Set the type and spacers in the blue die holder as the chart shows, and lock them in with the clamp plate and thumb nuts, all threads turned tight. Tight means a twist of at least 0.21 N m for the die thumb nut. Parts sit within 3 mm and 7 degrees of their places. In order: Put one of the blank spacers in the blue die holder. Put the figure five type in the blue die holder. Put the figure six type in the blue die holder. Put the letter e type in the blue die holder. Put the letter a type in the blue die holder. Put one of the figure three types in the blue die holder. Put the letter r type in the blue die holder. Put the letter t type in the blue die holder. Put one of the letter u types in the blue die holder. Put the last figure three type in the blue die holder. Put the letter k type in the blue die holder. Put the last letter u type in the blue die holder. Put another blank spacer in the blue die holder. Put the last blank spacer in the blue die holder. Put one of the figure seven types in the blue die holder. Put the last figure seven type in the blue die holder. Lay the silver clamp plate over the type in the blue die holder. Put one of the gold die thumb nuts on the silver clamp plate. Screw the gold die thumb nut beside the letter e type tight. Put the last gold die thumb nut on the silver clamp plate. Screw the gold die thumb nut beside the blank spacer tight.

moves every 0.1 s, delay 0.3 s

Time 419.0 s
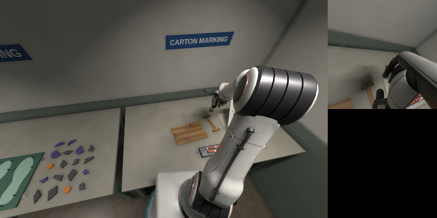C548 R590664407494600500549503587023t524535655i524597656m509562605r486557594l470555585e551539294

R496525551502509499500
R499527550501510499500
R503529549501511499500
R510530547502512498500
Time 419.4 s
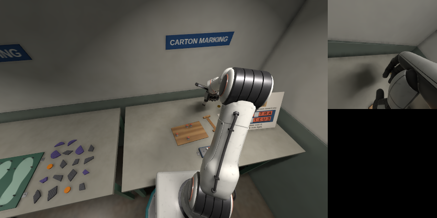C548 R586673429493600501559504580023t524535655i524597656m509562605r486557594l470555585e552549313

R522522539502514497500
R534513532501516497500
R546507516501517497500
R553507498501517496500
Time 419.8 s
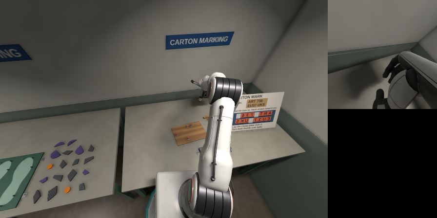C548 R588686450494600501572504569023t524535655i524597656m509562605r486557594l470555585e553567332

R557508485501517496500
R556510479500516497500
R551513478499515497500
R544514481499514498500
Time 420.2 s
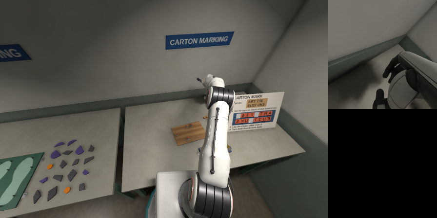C548 R608690456498600502587501549023t524535655i524597656m509562605r486557594l470555585e558584340

R531515487499512498500
R517514495499509499500
R506509499
R502503498
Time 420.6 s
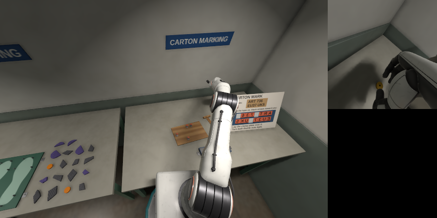C548 R629695448501600501596499529023t524535655i524597656m509562605r486557594l470555585e565592341

R500499498
hold
hold
hold
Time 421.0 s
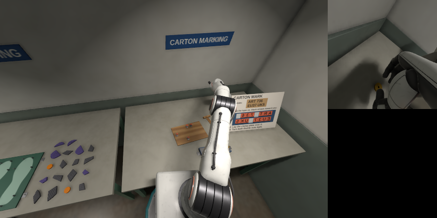C548 R632699448501600500597499524023t524535655i524597656m509562605r486557594l470555585e567599343

hold
R500499498
hold
R499498498
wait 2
R500500499
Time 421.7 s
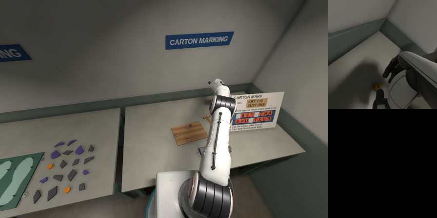C548 R632699448502600500597498524023t524535655i524597656m509562605r486557594l470555585e567599343

R500502499
R500504498500499499500
R500504498
R500504498500498500500
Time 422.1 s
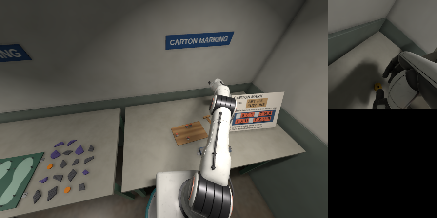C548 R632699448502600500597498524023t524535655i524597656m509562605r486557594l470555585e567598343

R500504498
R500505498
R500505499
R500504499
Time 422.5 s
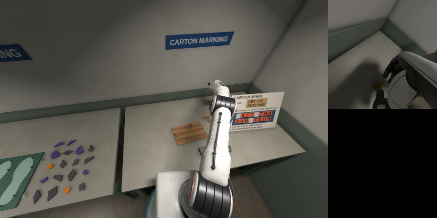C548 R632701447502600500597498526023t524535655i524597656m509562605r486557594l470555585e567599343

R500503499
R499504499
R499505499
R499505499
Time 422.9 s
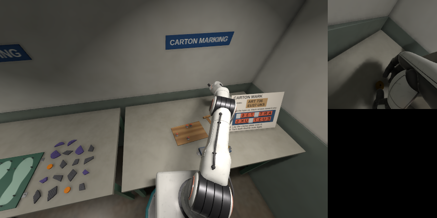C548 R632704447502600500597498526023t524535655i524597656m509562605r486557594l470555585e568600343

R500504499
R500503500
R500503500
R499502499
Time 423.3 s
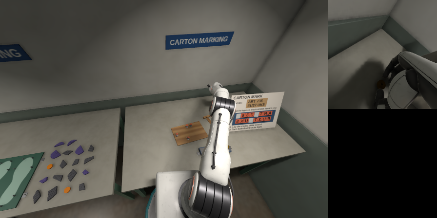C548 R632706447502600500597498526023t524535655i524597656m509562605r486557594l470555585e568602343

R499502499
R499502499
R499499499
hold
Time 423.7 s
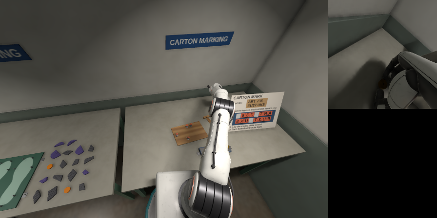C548 R632708447502600500597498526023t524535655i524597656m509562605r486557594l470555585e568603344

Rt499500500
hold
Ri499501500
hold
Rt501501500
Rt501506500i500496500
hold
R499500499i500495500
Ri500496500
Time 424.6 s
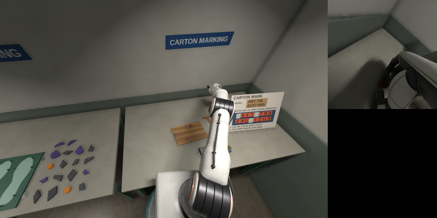C548 R632708447502600500597498526023t524536654i524598656m509562605r486557594l470555585e568603344

Ri500496500
Rt500501500i500496500
Rt500502500i500496500
Rt500503500i500496500
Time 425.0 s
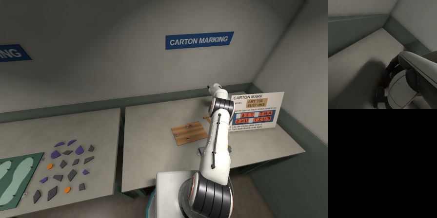C548 R632709447502600500597498526014t524541654i524592656m509562605r486557594l470555585e568603344

Rt500499500i500501500
Rt500501499i500499499m500500499r500500498l501501499
Rt500502499i500497499m500499495r500500496l501501496
R500500499r500500496
Rt500503500m500500495r500500496l501500496
Rm500500495r500500496l501501496
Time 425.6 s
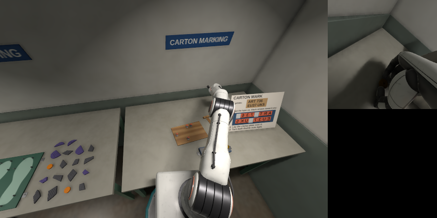C548 R632709447502600500597498526012t524542654i525590656m509562605r486557593l470556584e568603344

Rr500500496
Rt501503499i501497499m500500496r500501496l500501497
Rm500501496r499501496l500501497
hold
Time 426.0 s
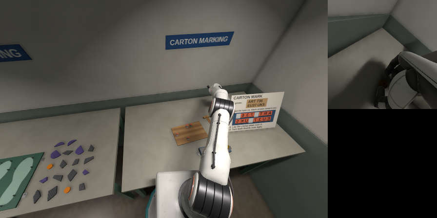C548 R632709447502600500597498526011t524543654i525589656m509561598r486557588l470557579e568604344

Rt500503499m500501497r499501497l500501498
hold
hold
R499496499m500501499r500502499l500500499
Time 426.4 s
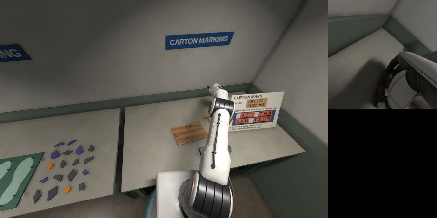C548 R632709447502600500597498526011t525543654i525588656m509562593r486558583l470558575e568604344

R499489499
R496478497
R489469495
R473469495
R455475496500501500500
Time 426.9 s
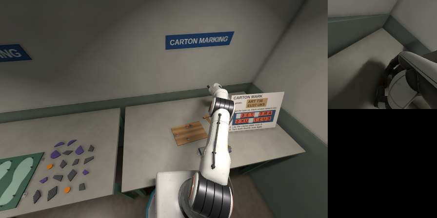C548 R632707447502600500597498526012t524543654i525589656m509563591r486559582l469558574e568602343

R443481496500503500500
R440485495499503500500
R440489489499504500500
R443491480499505500500
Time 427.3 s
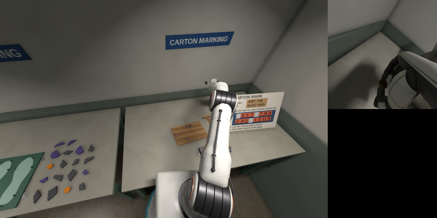C548 R620695445502600501597498526012t524543654i525589656m509563591r486560581l469558574e561588341

R449493468499507501500
R457494458499508501500
R467495449499508501500
R474496443498508501500
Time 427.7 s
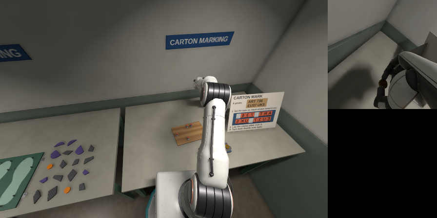C548 R595690440503600502598496520012t524543654i525589656m509563591r486560581l469558574e549576338

R480497440498509501500
R485498439498509501500
R489499438498509502500
R493499438498510501500
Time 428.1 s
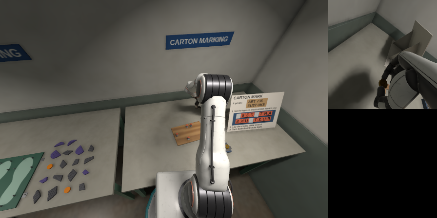C548 R580688420503600502600496508012t524543654i525589656m509563591r486560581l469558574e541561329

R495500438498512501500
R496500438499512501500
R496500437499514501500
R496500438498516500500
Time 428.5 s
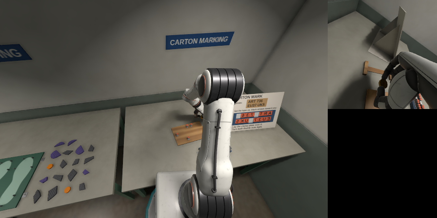C548 R575687393503600501600497494012t524543654i525589656m509563591r486560581l469558574e539550317

R496502440498518500500
R495503439498521501500
R494503444498525501500
R492504448499529501500
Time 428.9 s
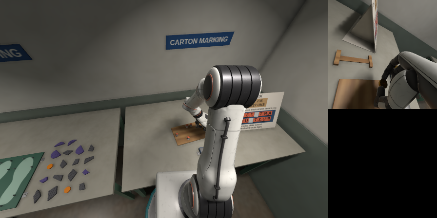C548 R573687367502600501597498474012t524543654i525589656m509563591r486560581l469558574e538543306

R491506457499529501500
R491508466498528501500t501503499i500497499l501500500
R493509478498522501500
R496510489499512501500
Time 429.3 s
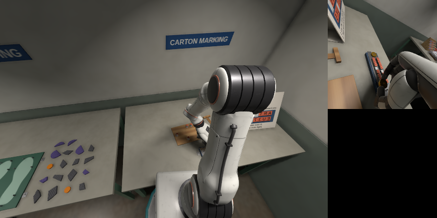C548 R571689342502600501581499441012t524543654i525589656m509563591r486560581l469558574e538539299

R499508495499505501500
hold
hold
hold
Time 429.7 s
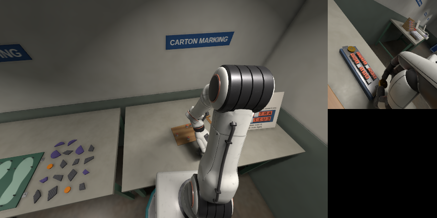C548 R568693332502600500559499419012t525543654i525589656m509563591r486560581l469558574e540541302

hold
hold
R501501500
hold
hold
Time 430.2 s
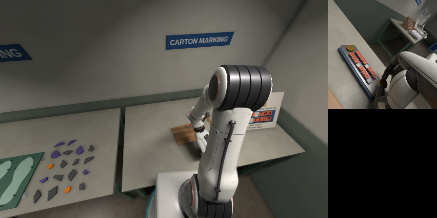C548 R568694331501600499558498418012t525543654i525589656m509563591r486560581l469558574e540541303

hold
R501500500499500501500
R502502501
R503504503499500502500
R503504503499500502500
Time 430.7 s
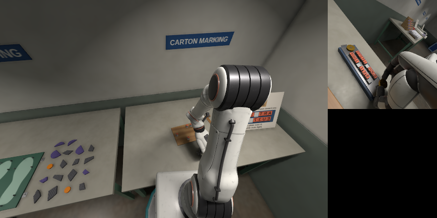C548 R568694332501600499558498418012t525543654i525589656m509563591r486560581l469558574e540542304

R502504501499500501500
R500505499
R500505499
R500504499
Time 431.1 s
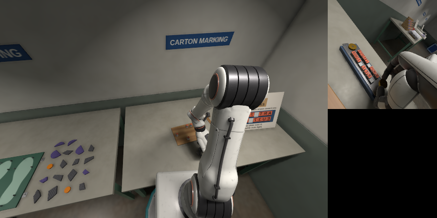C548 R569696333499600497558498418012t525543654i525589656m509563591r486560581l469558574e541543306

R500504499
R500504499
R500504499
R500503499
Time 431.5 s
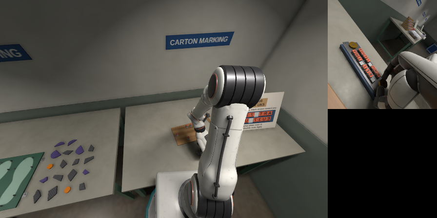C548 R569698332499600496558498418012t525543654i525589656m509563591r486560581l469558574e542544308

R500503500
R500503500
R501503500
R501502500
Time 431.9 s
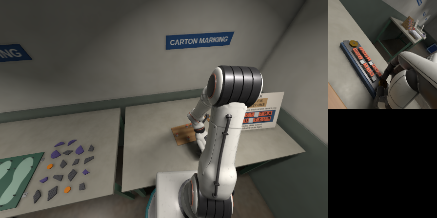C548 R569700332499600496558498418012t525543654i525589656m509563591r486560581l469558574e542545310

R500499499
hold
hold
hold
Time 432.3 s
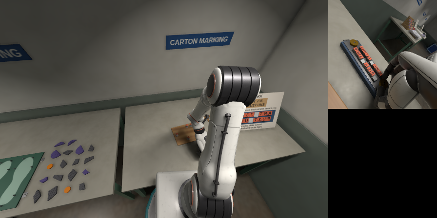C548 R569701332499600496558498418012t525543654i525589656m509563591r486560581l469558574e542546311

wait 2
R500499500500503500500
R500500500500509500500
R500500500500514500500
R500500500500517500500
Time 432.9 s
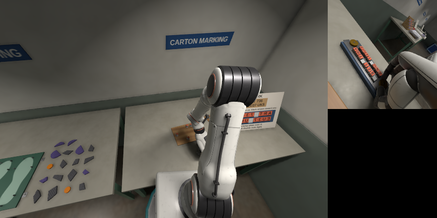C548 R569701332499600496558498418012t525543654i525589656m509563591r486560581l469558574e542546311

R500501500500518500500
R500501500500519500500
R500500500500519500500
R500501500500518501500
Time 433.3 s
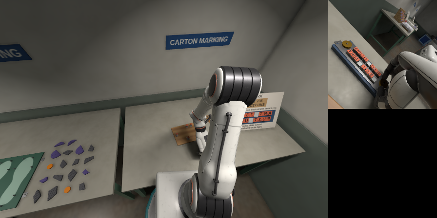C548 R569701332498600497541498409012t525543654i525589656m509563591r486560581l469558574e544547313

R500501500500518501500
R500500500500519500500
R500500500500519500500
R500500500500519501500
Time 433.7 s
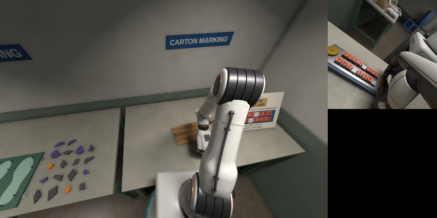C548 R569701333498600497514497401011t525544654i525589656m509563591r486560581l469558574e549549315

R500500500501515501500
R500500500501508500500
hold
hold
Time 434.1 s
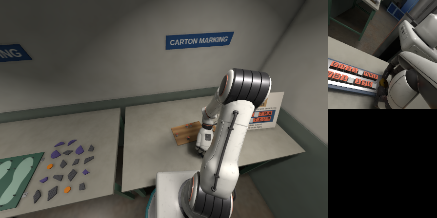C548 R569701333497600497484497401011t525544654i525589656m509563591r486560581l469558574e554551315

hold
Rt500502500
Rt500501500i500499500
Rt500499500i500501500
Rt500498500i500501500
Rt500497500i500502500
Rt500497500i500502500
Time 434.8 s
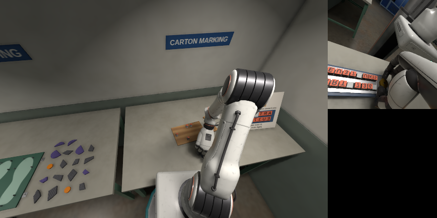C548 R569701333497600498477498403012t525544654i525590656m509563591r486560581l469558574e555551314

R500500500t499496500i499505500m500499502r500499502l500499502
Rt499496500i499505500m500499507
Ri499503500m500498510r500496505l501498508
Rt500498501m500500509r500499508
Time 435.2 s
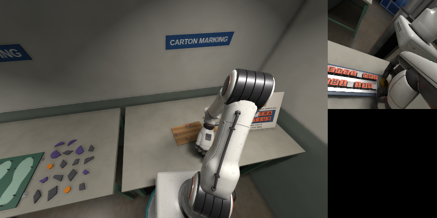C548 R569701333497600498477498403016t525541654i525592656m509563591r486560582l469558574e555551314

R500499499500499500500t500498501i500501500m500500507r500499507l500500505
R500495499500494500500t500496500i500504500r500501505l500500503
R499491500500489500500m500500503r500500503
R499491502500487499500r500500503
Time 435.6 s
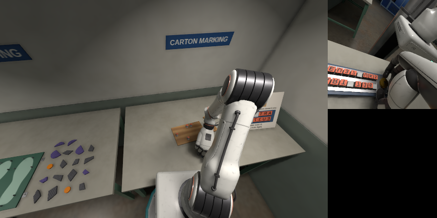C548 R569702333497600498477498403021t524537654i524596656m509562602r486557589l470556582e555551315

R501494504500486499500l501499501
R501495506500486499500
R501495506500486499500t500499501
R501495506500486498500
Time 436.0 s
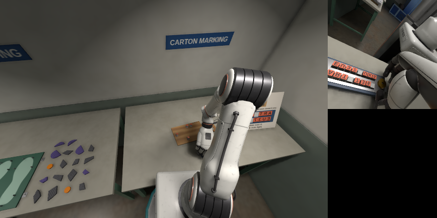C548 R569698334498600498494498400027t524533654i524600656m509562605r486557593l469556584e552549313

R501496504500487498500
R504505500500492499500
R505513496
R501512499
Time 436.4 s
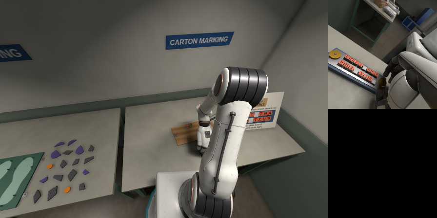C548 R569696336499600498516498401028t524532655i524600656m509562605r486557594l470555584e548548313

R494506504
R489501503
R486500500i499498500
R484500503
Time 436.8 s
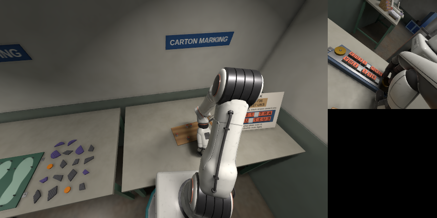C548 R570701336500600497520498402028t524532655i524601656m509562605r486557594l470555584e548550315

R484499507i500494499
R489499513i501492499
R494499517i501491498
R501499519i501491498
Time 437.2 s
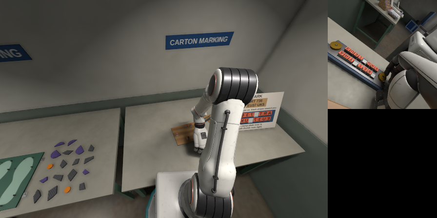C547 R564701337500600497520497402031t524532655i522606658m509562605r486557594l470555584e545550316

R507498519i501491497
R508493514
R508487505i500499499
R513487483i499504501
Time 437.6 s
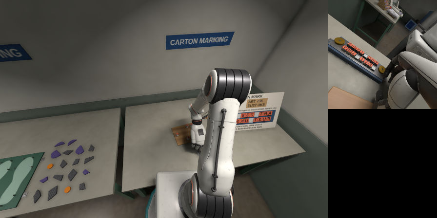C548 R562700344501600497519497402027t524532655i524598656m509562605r486557594l470555584e544551318

R519494465i499505501
R516506470
R510513485
R501512499
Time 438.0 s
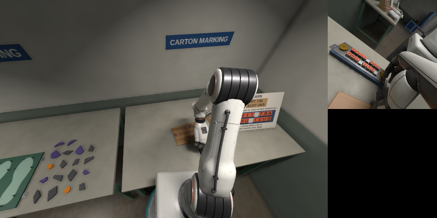C548 R568696339500600498520498402027t524532655i524599656m509562605r486557594l470555584e547548313

R493506505
R488501503
R486499500
R484499503i500495500
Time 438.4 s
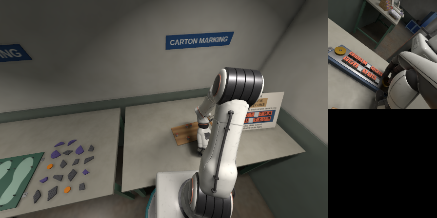C548 R570701336500600498520498402028t524532655i523601656m509562605r486557594l470555584e548549315

R484500507i501494499
R489500513i501492499
R494499517i501492498
R502499519i501491498
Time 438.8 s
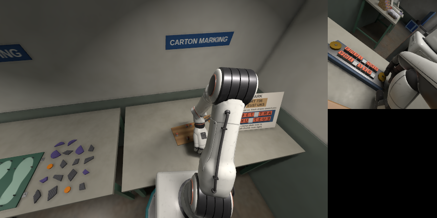C547 R564701337500600498520498402030t524532655i523605658m509562605r486557594l470555584e545550316

R507498519
R508493514
R508487505
R513487484i500503501
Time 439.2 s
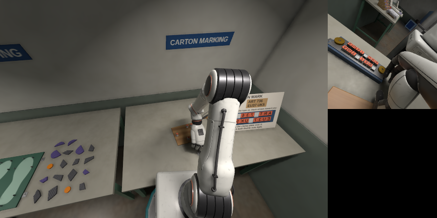C548 R562701343501600497519497402027t524532655i524598656m509562605r486557594l470555584e544552318

R518492466i500504501
R514497472
hold
hold
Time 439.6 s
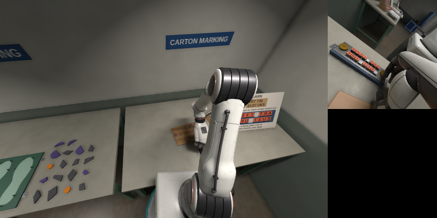C548 R567696341500600497520498402026t524532655i524597656m509562605r486557594l470555584e546550316

hold
R503507496500500499500
R506514493
R501512497
